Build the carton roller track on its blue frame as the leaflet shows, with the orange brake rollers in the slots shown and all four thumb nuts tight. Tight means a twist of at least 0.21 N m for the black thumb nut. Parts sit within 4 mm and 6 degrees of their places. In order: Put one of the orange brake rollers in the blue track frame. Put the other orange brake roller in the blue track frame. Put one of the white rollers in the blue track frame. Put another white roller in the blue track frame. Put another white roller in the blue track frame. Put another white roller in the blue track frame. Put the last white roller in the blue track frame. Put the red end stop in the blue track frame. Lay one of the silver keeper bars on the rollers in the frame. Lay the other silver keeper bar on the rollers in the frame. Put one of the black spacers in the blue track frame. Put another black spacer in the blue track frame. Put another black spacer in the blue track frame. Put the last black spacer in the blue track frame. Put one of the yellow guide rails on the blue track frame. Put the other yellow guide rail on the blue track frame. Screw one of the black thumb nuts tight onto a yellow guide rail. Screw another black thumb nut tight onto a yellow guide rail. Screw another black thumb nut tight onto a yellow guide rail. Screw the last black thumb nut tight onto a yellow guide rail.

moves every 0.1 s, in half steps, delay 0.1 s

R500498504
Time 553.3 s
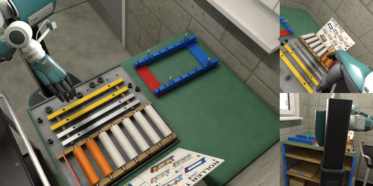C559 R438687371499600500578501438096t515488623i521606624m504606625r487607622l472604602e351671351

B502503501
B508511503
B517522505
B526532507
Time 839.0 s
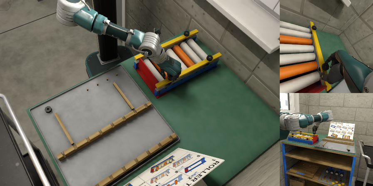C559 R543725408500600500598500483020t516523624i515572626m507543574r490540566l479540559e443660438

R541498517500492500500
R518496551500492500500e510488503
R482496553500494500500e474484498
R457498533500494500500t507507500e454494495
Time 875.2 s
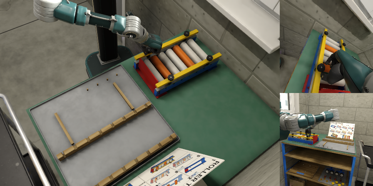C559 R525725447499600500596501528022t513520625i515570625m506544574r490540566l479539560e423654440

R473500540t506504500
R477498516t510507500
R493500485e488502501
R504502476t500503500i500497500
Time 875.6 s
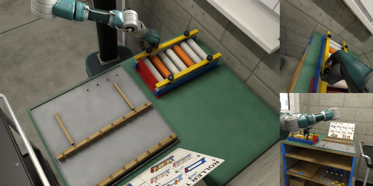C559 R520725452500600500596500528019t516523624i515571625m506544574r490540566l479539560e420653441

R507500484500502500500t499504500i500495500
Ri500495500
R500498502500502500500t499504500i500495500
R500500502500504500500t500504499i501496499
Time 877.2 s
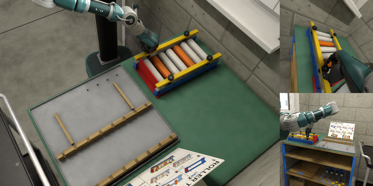C559 R521725450500600501595501469011t510528624i517565625m507544564r490541557l479541552e423642443

R500500500498556500500
R500498500500542500500t512519495m500501499r500501499l500501499
R500498502500528500500
R500498500500522500500
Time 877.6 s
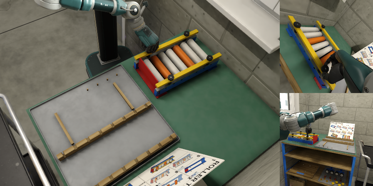C559 R521725450500600500582500443012t510528624i517565625m507545563r490542556l478542551e427644442

R500500502500492500500t514519494r499501499
hold
hold
hold
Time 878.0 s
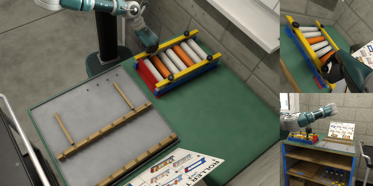C559 R521725450501600500584499446012t512528624i517565625m507545563r490543556l478542551e426644442

hold
R500498504500504500500t507510498i500491498
Rt500500501i500499500
Rt500499500i500501500
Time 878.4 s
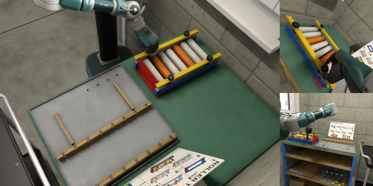C559 R521725450501600500584500445014t511527624i517566626m507545563r489543556l478542551e426644442

R500500502500500502500t501498500i500501500
Rt501498499i500502499
Rt501497500i500502500
R502498502t501495500i499506500m500499504r500499504l500498503
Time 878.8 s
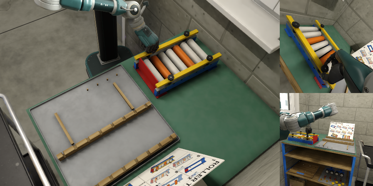C559 R521725450500600500584500445018t512525624i517569625m507545563r489543556l478542551e426644442

Rt502496500i499506500m500500506l500499503
Ri498503500m500500506r500498507l501498506
R502496504t502499501m500500506r500499504l501499503
R502480504m500499505
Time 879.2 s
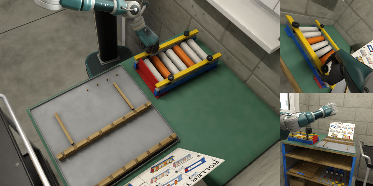C559 R521725450500600500584500445024t514521624i515573625m507545570r490541562l478540556e426644442

R500460504r500500502l500500502e489472511
R500438504t501500500e483462517
R500420504m500500501r500500502e480454523
R502412502r500500502l501500501e478454524
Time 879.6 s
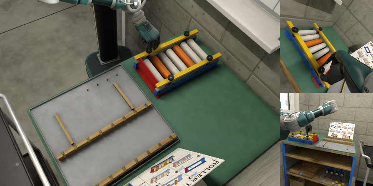C559 R521713450500600500584500445023t515520625i515573626m507544573r490541564l478540558e423636446

R502416502l501500501e480460525
R502434504e483474517
R500454504r500500501l500499501e489484511
R500478502e494492506
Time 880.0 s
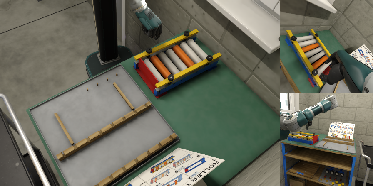C559 R521698450500600500584500445023t515520625i515573626m507544574r490541566l479539559e420630450

R502492502
hold
hold
hold
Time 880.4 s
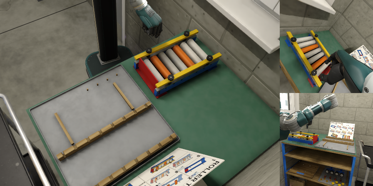C559 R521698450500600500584500445023t515520625i515573626m507544574r490540566l478539560e420629450

hold
hold
hold
hold
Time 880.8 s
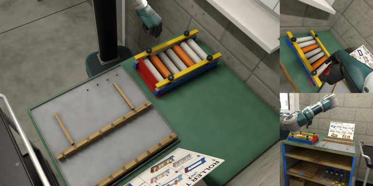C559 R521698450500600500584500445023t515520625i515573626m507544574r490540566l478539560e420629450

hold
hold
hold
hold
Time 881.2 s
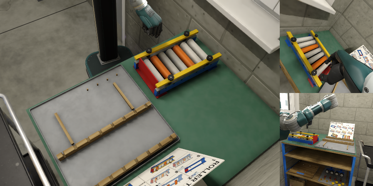C559 R521698450500600500584500445023t515520625i515573626m507544574r490540566l478539560e420629450

done
